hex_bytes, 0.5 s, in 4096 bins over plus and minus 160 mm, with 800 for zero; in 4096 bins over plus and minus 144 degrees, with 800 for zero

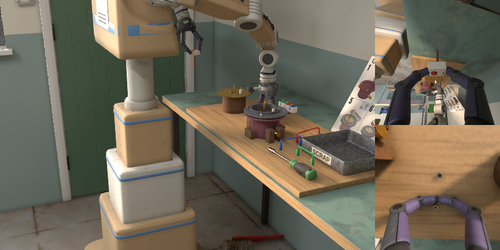R 294 571 1660, 0 100 -1, -37 0 93, 4, tips 0 -12 130, 0 9 131. L 25 373 2022, 29 88 -39, 80 0 60, 31, tips 0 24 146, 0 -23 146. Base. Camera 591, 0 34 94, 100 1 0

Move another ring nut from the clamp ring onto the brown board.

800800800800800800DED8007698298008CE83C800800800800800800E00800800800800800800800800800
